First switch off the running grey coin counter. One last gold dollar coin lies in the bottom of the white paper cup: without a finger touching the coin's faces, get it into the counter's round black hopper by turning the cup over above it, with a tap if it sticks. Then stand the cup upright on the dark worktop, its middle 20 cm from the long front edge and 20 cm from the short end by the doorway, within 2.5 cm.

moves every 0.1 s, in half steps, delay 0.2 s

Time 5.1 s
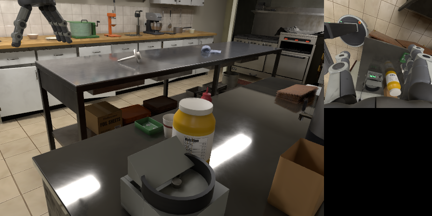C523 R391528472500600500556500583152t500408676i530590678m500590678r470590678e369443378

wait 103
Rt500501500i500499500m500499500r500499500
R505504495498496502500t500509500i500491500m500491500r500491500
R513510492496492502500t500512500i500488500m500488500r500488500
R525520487495486507500t500511499i500489499m500489499r500489499
R532528480491478509500t500508499i500490499m500490499r500490499
R541534475489472511500t500507500i500490500m500490500r500490500
R547540472487470512500t500506500i500495500m500495500r500495500
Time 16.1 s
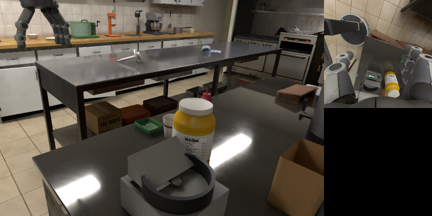C523 R394531471497600497550504586136t500419676i530578678m500578678r470578678e371444379

R549542470487468512500t500507500i500496500m500496500r500496500
R549542470488468514500t500498500i500498500m500498500r500498500
R549540470488468514500t500506502i500493501m500493501r500493501
R549542472485468512500t500503499i500499500m500499500r500499500
R549542472485468512500t500505500i500497500m500497500r500497500
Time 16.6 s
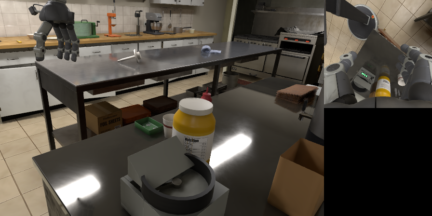C523 R406542463488598484521518596119t500427676i530569678m500569678r470569678e381449384

R549542472487468512500t500511500i500495500m500495500r500495500
R547542470487468512500t500500499i500502500m500502500r500502500
R547542470487468512500
R547542472487466512500
R547542470487466512500
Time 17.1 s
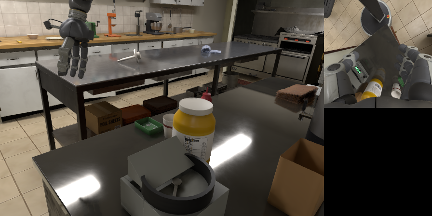C523 R421555453483592466485532594109t500433677i530565678m500565678r470565678e395460392

R547542470487468512500
R547542470485468512500
R547542472485468512500
R545542472487468512500
R545542470487466512500
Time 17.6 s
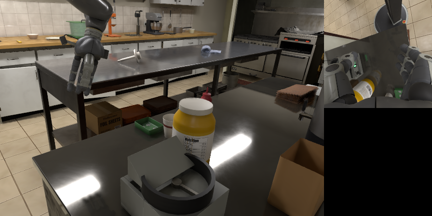C523 R433565445485586451455538581115t500430676i530568678m500568678r470568678e402468398

R545540470487466512500
R547542470487468512500
R547542470487468512500
R547542470487468512500
R545542470487466512500
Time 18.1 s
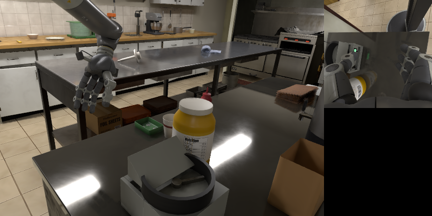C523 R448578436493577436426539555115t500430676i530568678m500568678r470568678e410480404

R545542470487466512500
R547542468487468512500
R545542468487468512500
R545542470487466512500
R545542470488466514500
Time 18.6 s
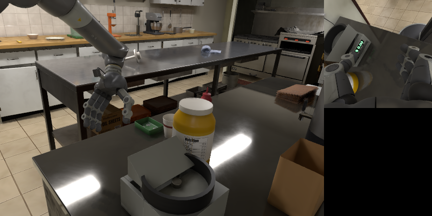C523 R460588428504569428410534527115t500430676i530568678m500568678r470568678e413488407

R543540471487468512500
R539536471489472509500
R534530478491476509500
R524522485495482507500
R515512490498488502500
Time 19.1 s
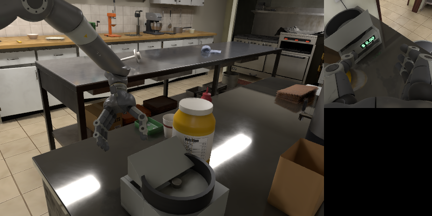C523 R473600419520561423403523492115t500430676i530568678m500568678r470568678e417496409

R505504495
R500500498500498500500
hold
hold
hold
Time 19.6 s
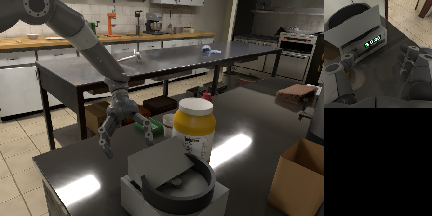C523 R476603417525560424403520484115t500430676i530568678m500568678r470568678e417497409

hold
hold
R500500500
hold
hold
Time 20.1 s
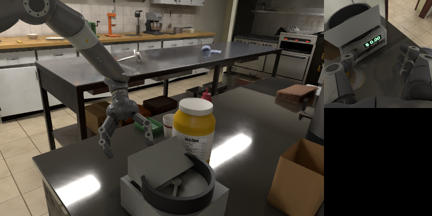C523 R476603417525560424403520484115t500430676i530568678m500568678r470568678e417496409

hold
hold
hold
hold
hold
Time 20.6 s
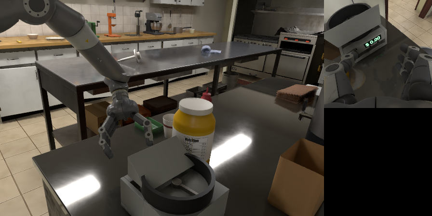C523 R476603417525560424403520484115t500430676i530568678m500568678r470568678e417497409

hold
hold
hold
hold
hold
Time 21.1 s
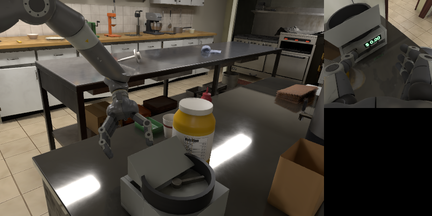C523 R476603417525560424403520484115t500430676i530568678m500568678r470568678e417497409

hold
hold
hold
hold
hold
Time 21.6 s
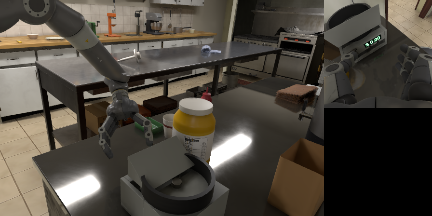C523 R476603417525560424403520484115t500430676i530568678m500568678r470568678e417497409

hold
hold
hold
hold
R504504498498498502500
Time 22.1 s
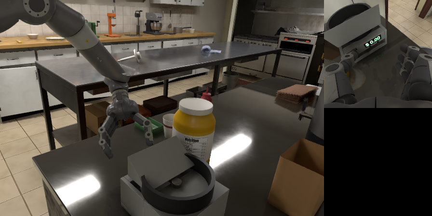C523 R476603417525560424403520484115t500430676i530568678m500568678r470568678e417497409

R509508493498496502500
R517516488496492502500
R522522483497490504500
R526526483497488504500
R524526483497488504500
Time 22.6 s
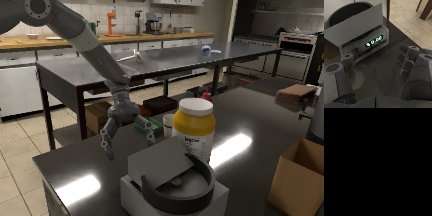C523 R479606416527559423404517480115t500430676i530568678m500568678r470568678e419499409

R515526488496492502500
R509524493498496500500
R504522500
R500522500
R500520498500498502500
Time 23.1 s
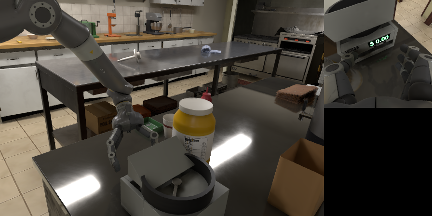C523 R484612412531557424405515472115t500430676i530568678m500568678r470568678e420504409

R502512498
hold
hold
hold
hold
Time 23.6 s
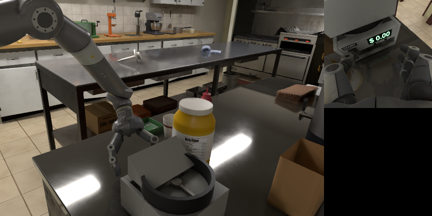C523 R484616412532557424405515471115t500430676i530568678m500568678r470568678e421505409

hold
Rt500499501
hold
R498498500
R498490502
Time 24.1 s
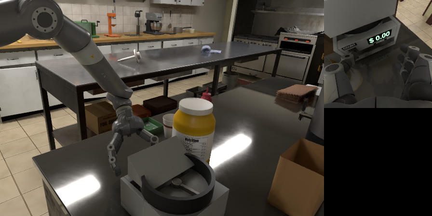C523 R484616412531557424405514472115t500430676i530568678m500568678r470568678e421505409

R497482510500498500500
R495478525498492500500t500501500
R495480539496484498500
R497488555496476497500
R500496563494470497500
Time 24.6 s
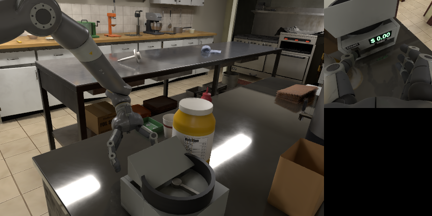C523 R483612415534557425406514469116t500429676i530568678m500568678r470568678e419503410

R504502566493466495500
R506506566493464495500e477514527
R508508564493464495500
R509508561493464495500
R506508564493464495500
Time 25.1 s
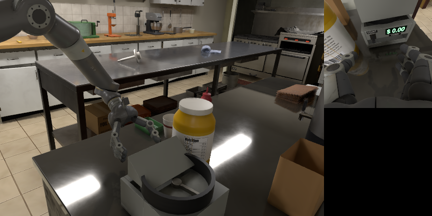C523 R485612434558551436421514440115t500430676i530568678m500568678r470568678e411506419

R504508568494464497500
R505506572494464497500
R503506578493464495500
R504508586493464495500
R507508590493464495500e486526516
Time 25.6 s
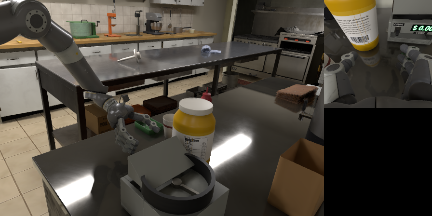C523 R487614454578544457447512416115t500430676i530568678m500568678r470568678e404510426

R515508589493462495500
R520508580494464497500
R522506568496468497500
R522504552496474497500
R520502532498482498500
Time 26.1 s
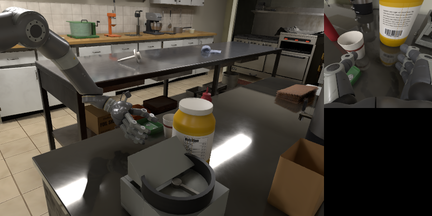C523 R491616476590539480475507403115t500430676i530568678m500568678r470568678e401516429

R514502516500490500500
hold
hold
R500498500
hold
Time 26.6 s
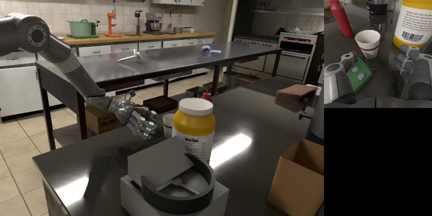C523 R495617485592537492489505401115t500430676i530568678m500568678r470568678e401519430

R502500502500498498500
R511502507498494498500
R524502513498488498500t500506500i500494500m500494500r500494500
R545502519496482498500t500504500i500501500m500501500r500501500
R557506521494476499500i500499500m500499500r500499500
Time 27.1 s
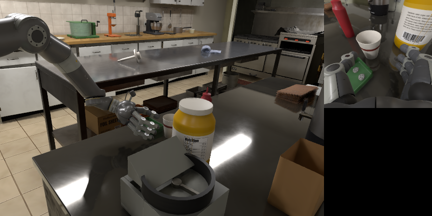C523 R496617486593537494492505400115t500430676i530568678m500568678r470568678e401519430

R560510517496476497500t500503500i500496500m500496500r500496500e532520482
R554512510498482496500t500508500i500490500m500490500r500490500
R541514507498488498500t500501500i500499500m500499500r500499500
R527516505t500498500i500499500m500499500r500499500
R516512502500496500500t500500499i500497500m500497500r500497500
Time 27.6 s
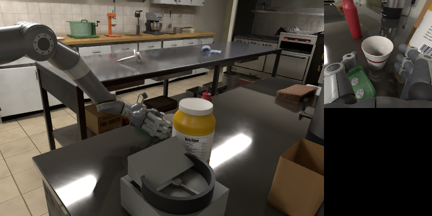C523 R510619491593534509509500400104t500435676i530562678m500562678r470562678e408525426

R508508499t500502500i500496500m500496500r500496500
R504502500t500505500i500496500m500496500r500496500
Rt500502500i500500499m500500499r500500499
Rt500504500i500499500m500499500r500499500
Rt500504500i500495500m500495500r500495500
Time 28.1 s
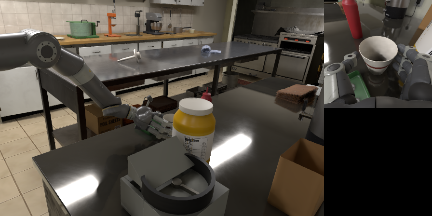C523 R515622492593534512513500401098t500437676i530558678m500558678r470558678e410529425

Rt500511500i500488500m500488500r500488500
Rt500511500i500488500m500488500r500488500
Ri500488500m500488500r500488500
Rt500509500i500488500m500488500r500488500
Rt500511500i500488500m500488500r500488500
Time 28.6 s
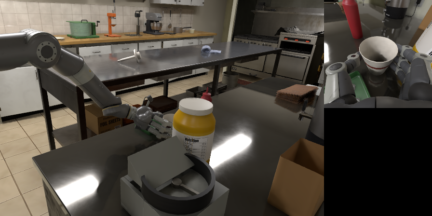C523 R515622492593534512513500401076t500448676i530547678m500547678r470547678e410529425

Rt500499500i500498500m500498500r500488500
Rt500501500r500501500
Rt500505499i500498499m500499499r500501499
Rt500508499m500498499r500502499
Rt500507499
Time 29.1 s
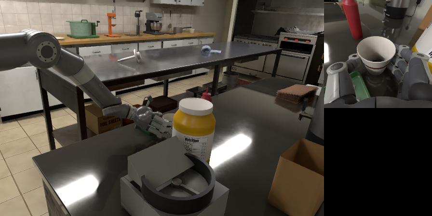C523 R515622492593534512513500401069t500449676i530541678m500541678r470538679e410529425

Rm500497500r500498500
hold
Ri500496500
hold
R500496500
R498488498
R497478492502502500500
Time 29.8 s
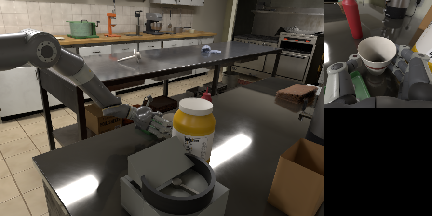C523 R515622492593534512513500401067t500451676i530541678m500541678r470539678e410529425

R494464481504506498500
R488456465505508495500
R484446448507512495500
R477444430511516493500e491430491
R473446423513518490500e489434489
